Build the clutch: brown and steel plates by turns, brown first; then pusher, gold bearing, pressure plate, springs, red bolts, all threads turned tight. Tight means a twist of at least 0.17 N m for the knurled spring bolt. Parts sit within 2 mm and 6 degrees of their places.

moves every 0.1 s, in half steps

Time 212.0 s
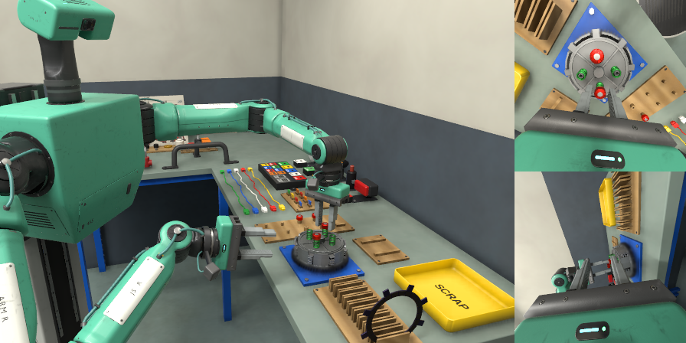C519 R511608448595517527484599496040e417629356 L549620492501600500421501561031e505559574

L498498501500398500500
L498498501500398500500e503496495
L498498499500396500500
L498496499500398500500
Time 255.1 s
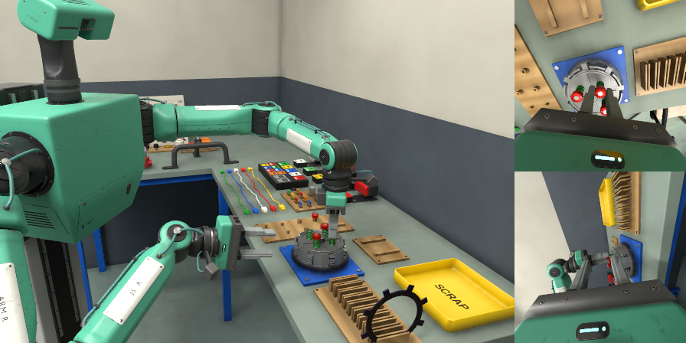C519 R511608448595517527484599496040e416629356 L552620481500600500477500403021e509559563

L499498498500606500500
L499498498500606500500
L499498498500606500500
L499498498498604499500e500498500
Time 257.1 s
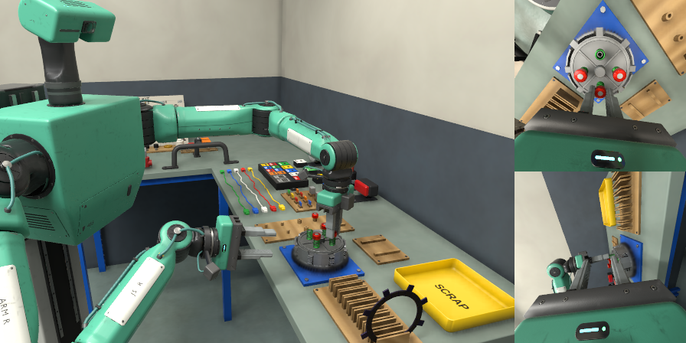C519 R511608448595517527484599496040e417630356 L553620481500600501564499577021e509559563

L496498499500502500500
hold
L498498501
hold
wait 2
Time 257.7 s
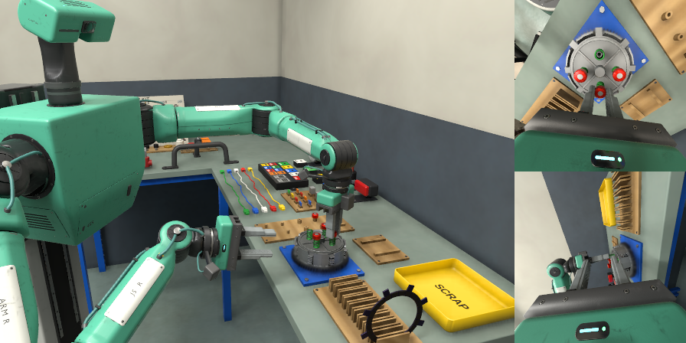C519 R511608448595517527484599496040e417630356 L553620481500600500565499576021e509559563

L496498501500476500510
L496498499500450500500
L496498499500426500500
L498498501500406500500e501496498
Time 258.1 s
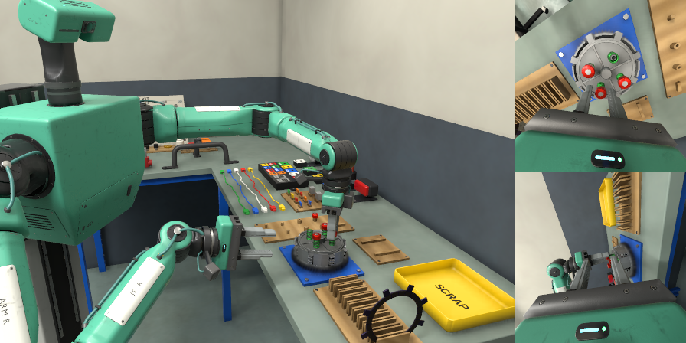C519 R511608448595517527484599496040e417630356 L553620481500600500526500597031e509560563

L498498501500396500500
L498496501500394500500
L498498501500394500500
L498498501502394499500e499500498
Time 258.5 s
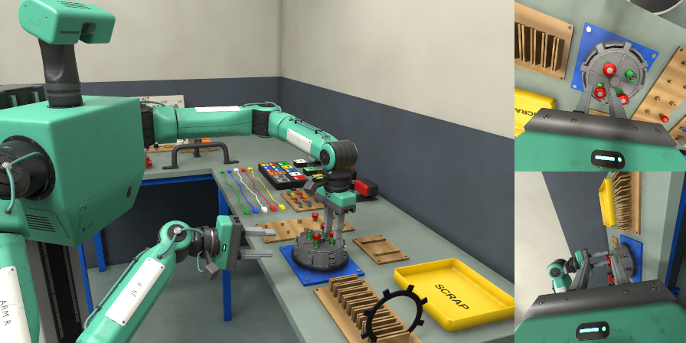C519 R511608448595517527484599496040e418630356 L553620481500600500448500586031e509560563

L498498499502394499500
L498498499499394498500
L498498501500396500500e501498498
L498498501500394500500
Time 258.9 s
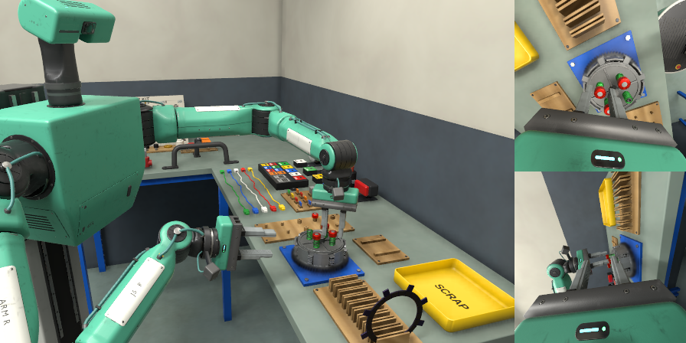C519 R511608448595517527484599496040e417630356 L553620481500600500402500522031e509559563

L498498499500394500500
L498498501500394500500
L498498501500394500500e502500493
L498498501500394500500
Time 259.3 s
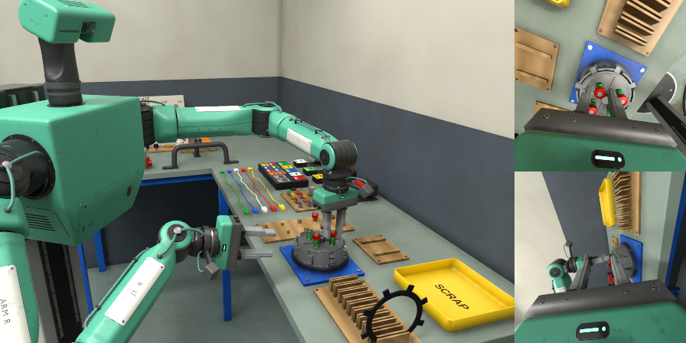C519 R511608448595517527484599496040e417630356 L553620481500600500417500444031e509560563

L498498501500394500500
L498498501500394500500e503498495
L498498501502394499500
L498496499500394500500
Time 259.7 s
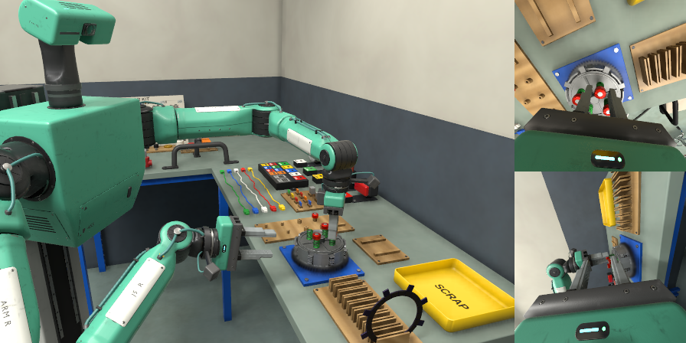C519 R511608448595517527484599496040e418631356 L553620481500600501483501401031e509559563

L496496499500394500500
L496498501500394500500e502498493
L498498501500396500500
L498498501500396500500
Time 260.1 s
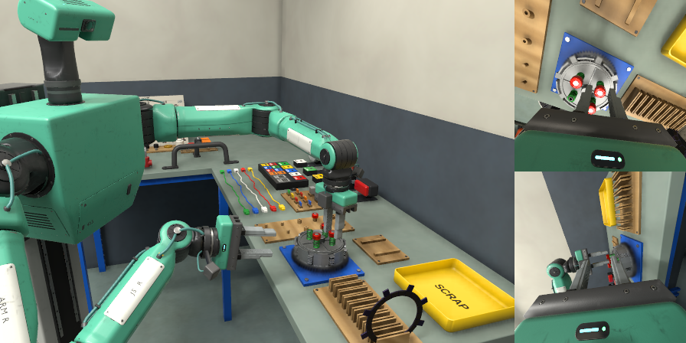C519 R511608448595517527484599496040e417629356 L553620481500600500560501420031e509559563

L498500501500394500500e501500498
L498498501502398499500
L498498501502416499500
L498498501499440498500
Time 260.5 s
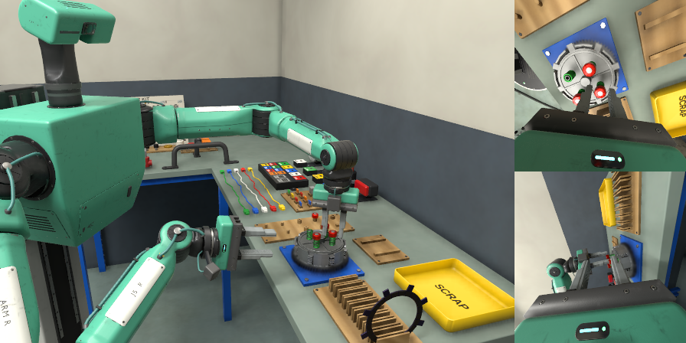C519 R511608448595517527484599496040e418630356 L553620481500600501597501476031e509559563

L498498501499468498500
hold
hold
L498498499500500500484
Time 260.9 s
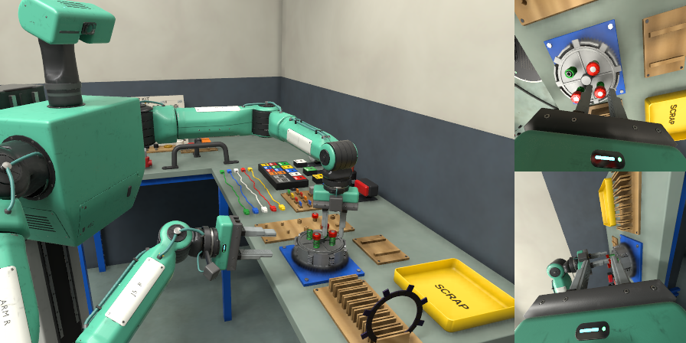C519 R511608448595517527484599496040e418630356 L553620481500600501599500485031e509560563

hold
hold
hold
L498498501500504500500
L498498501500524500493
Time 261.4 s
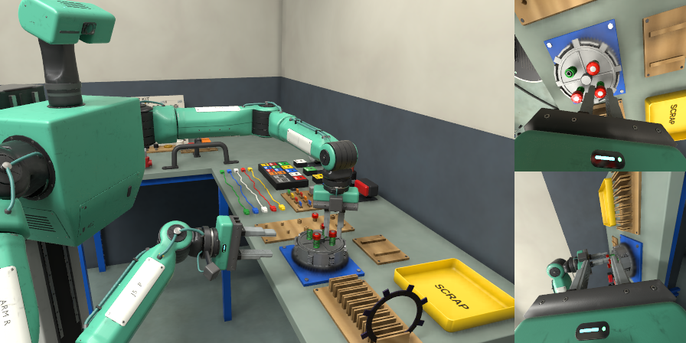C519 R511608448595517527484599496040e418630356 L553620481500600501599500484021e509560563

L498498501500548500504
L498498501500574500500e501500496
L498498501500594500500
L498498501500604500500e501500496
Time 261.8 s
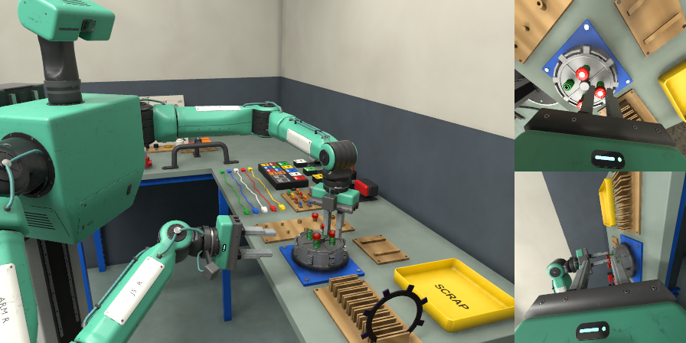C519 R511608448595517527484599496040e417629356 L553620481500600501577500436021e509560563

L498498501500604500500
L498498501500604500500e501496498
L498498501501606502500
L500498500501606502500
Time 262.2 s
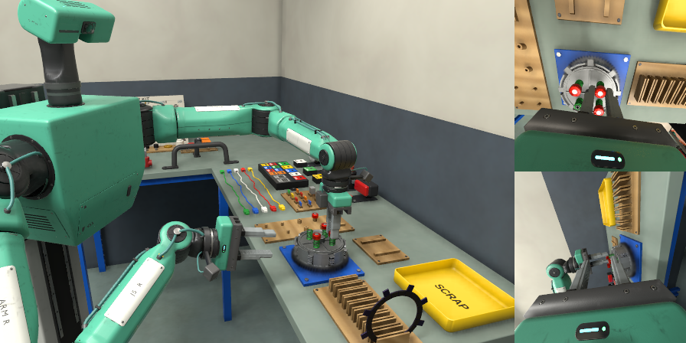C519 R511609448595517527484599496040e417630356 L552620481501600501517501402021e509559563

L500498500500606500500e502500493
L499498498500606500500
L499498498498606501500
L499498498498606501500e501498498
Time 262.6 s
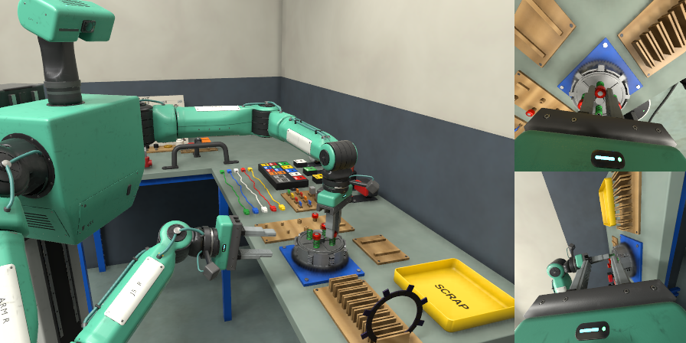C519 R511608448595517527484599496040e417630356 L553620481500600501433501426021e509560563

L499498498498606501500
L499498498500606500500
L498498499499606498500e501498498
L497498497498606501500
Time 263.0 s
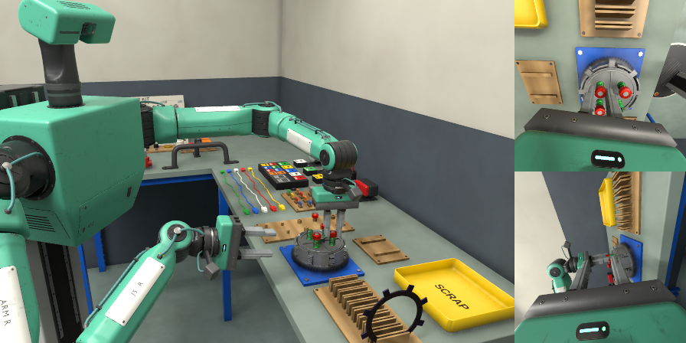C519 R511608448595517527484599496040e418630356 L553620482500600501400500497021e509559563

L497498497498606501500
L497498497498608501500
L497498497500606500500e501498496
L497498497500606500500
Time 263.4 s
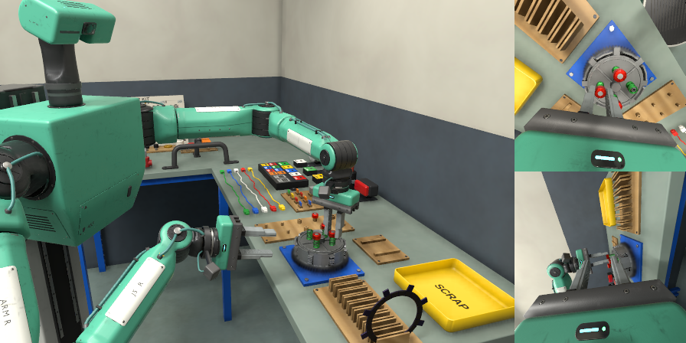C519 R511608448595517527484599496040e417630356 L553620481500600501429500571021e509559563

L495498497498606501500
L495498497498606501500e501500498
L496498499500606500500
L496498499500606500500
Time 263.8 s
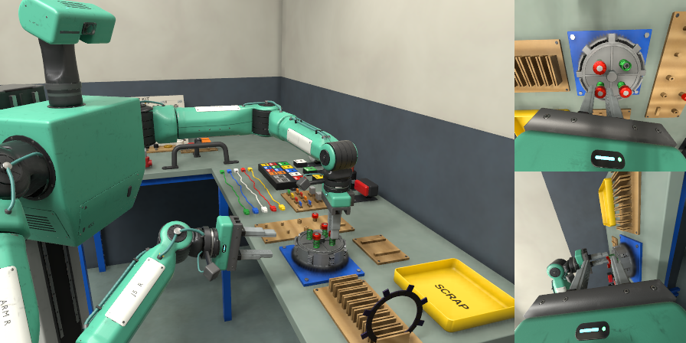C519 R511608448595517527484599496040e418630356 L553620481500600500502500600021e509559563

L496498499500604500500
L498498499500584500500e501498496
L498496499500560500500
L498496499500534500500
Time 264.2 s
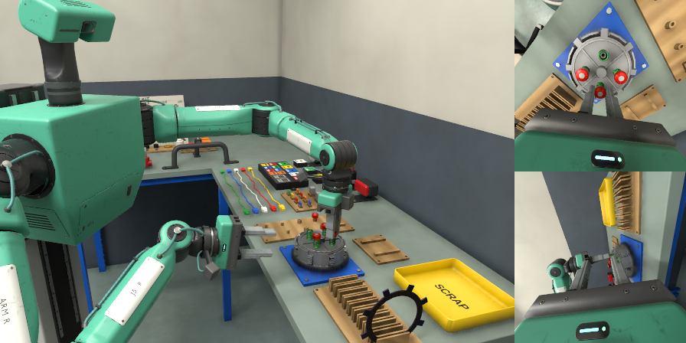C519 R511608448595517527484599496040e417630356 L553620481500600501561499580021e509559563

hold
hold
L498498499498500501510
hold
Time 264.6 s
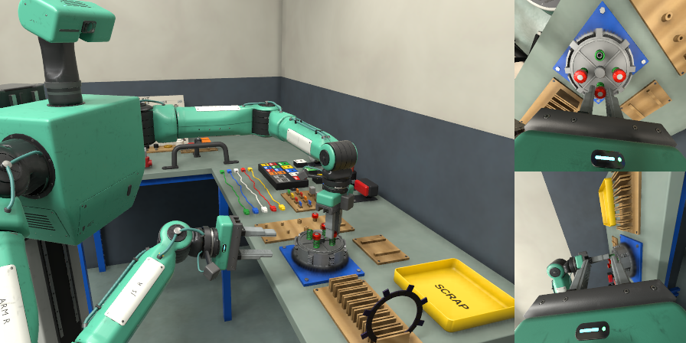C519 R511608448595517527484599496040e417630356 L553620481500600500564500577030e509559563

L498498501500500500500
hold
L498494501
L498478501
L497460505500496500505
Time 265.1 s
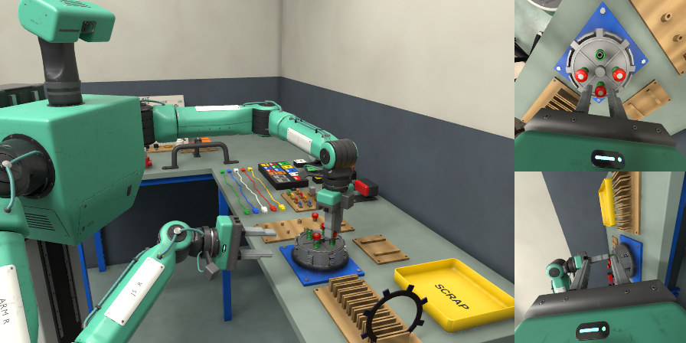C519 R511608448595517527484599496040e417630356 L553618481500600500564500576031e509559563

L497456526500480500500
L495466551500458500500
L495482572500430500500e480492555
Re502500499 L494496583500412500500e473494561
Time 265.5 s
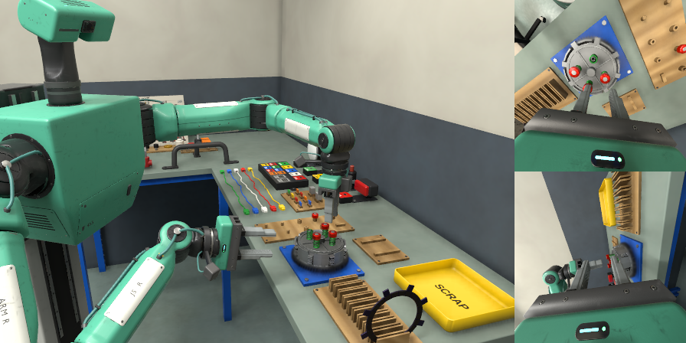C519 R511608448595517527484599496040e417629356 L552612489500600500545500589036e506556572

L493504587500404500500e469498567
L494506585500402500500e468504563
L494502583500402500500e466502559
L492506585502402499500e464504558
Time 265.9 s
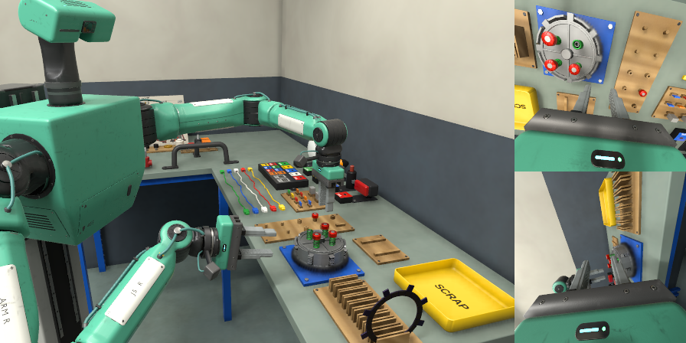C519 R511608448595517527484599496040e417630356 L552613510501600499464501593036e498555587

L494512585502402501500e468506548
L496518582501400502500e464508549
L494528576500402500500e465512545
L493538572502404499500e465516539
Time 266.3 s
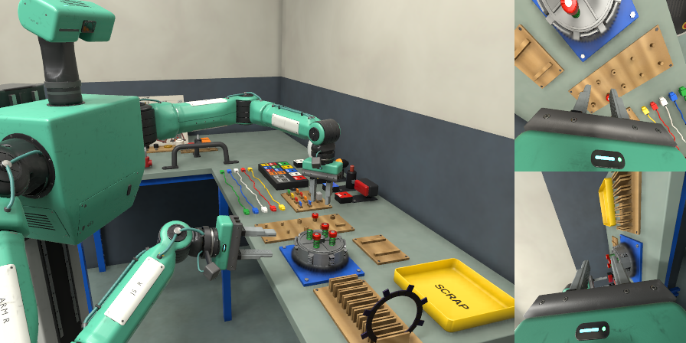C519 R511608448595517527484599496040e417630356 L551617529500600500410500543036e490557599

L494544568500402500500e470518533
L495546564500404500500e473518528
L495538551500422500500e481510520
L495528535500446500500
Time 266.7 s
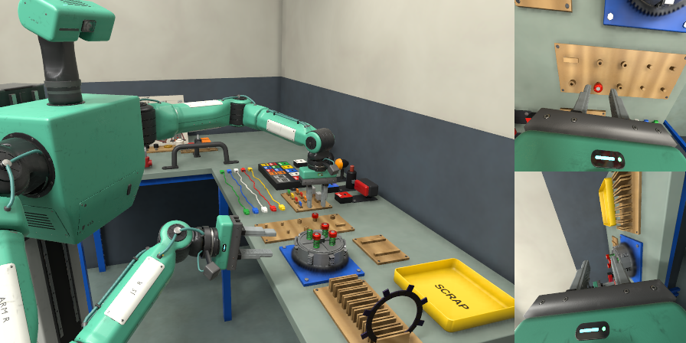C519 R511608448595517527484599496040e417630356 L551628543500600500403500476036e483560606

L498512517502472499500
hold
L498498499500500500500
L498498499500500500500
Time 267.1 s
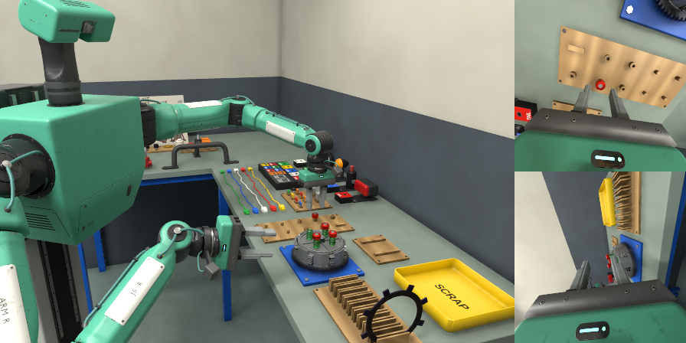C519 R511608448595517527484599496040e417630356 L551629545500600500407500464036e482561607

hold
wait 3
L497496497
hold
hold
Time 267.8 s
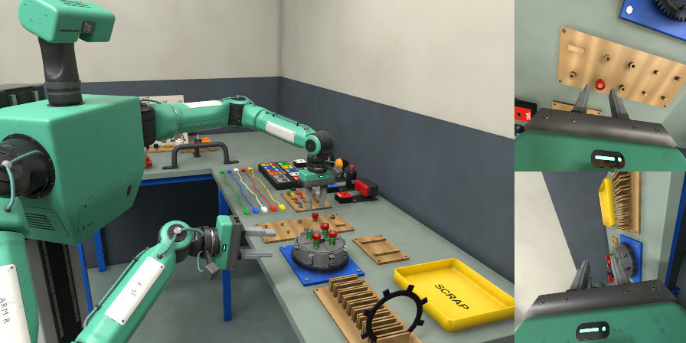C519 R511608448595517527484599496040e417630356 L551629545500600500407500464036e482561607

hold
L498512499
L498528499
L498534499
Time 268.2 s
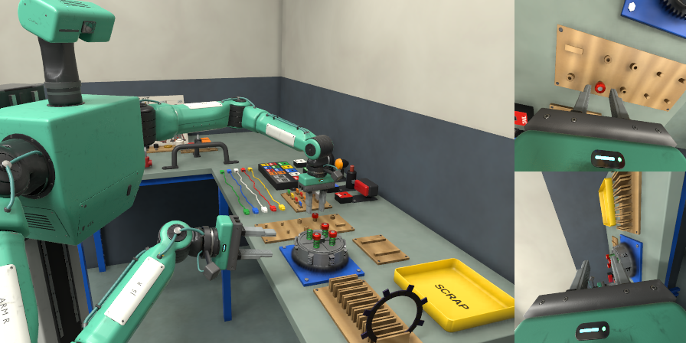C519 R511608448595517527484599496040e417630356 L551633545500600500407500464036e483562607

L498528499
L498516499
hold
hold
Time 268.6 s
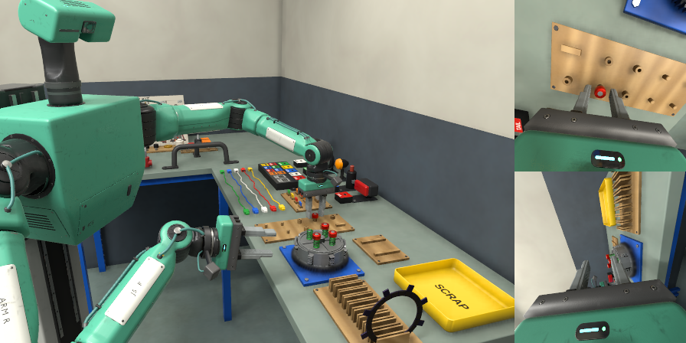C519 R511608448595517527484599496040e417630356 L551637545500600500407500464036e483563606

L498496499500500500479
hold
hold
hold
L498496499499500498493
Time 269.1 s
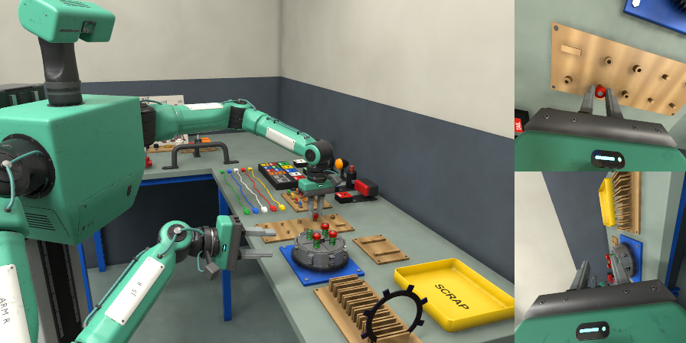C519 R511608448595517527484599496040e417630356 L551637545500600500407500464021e483563606

L498496499499500498504
hold
hold
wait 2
L498476499
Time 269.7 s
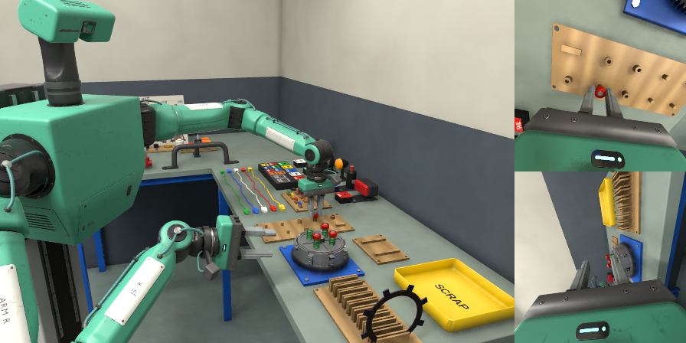C519 R511608448595517527484599496040e417630356 L551637545501600500407501464021e483563607

L498452499500496500500
L498430499500480500500
L497416497501458502500
L496412485501432502500e509472493
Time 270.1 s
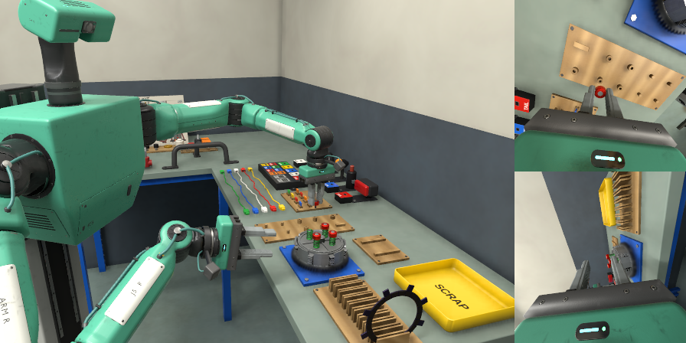C519 R511608448595517527484599496040e417630356 L551626545501600500411501454021e482560608

L491420467500410500500e513470486
L485446440500402500500e526482474
L482474418500402500500e535492463
L481490408500402500500e543496453
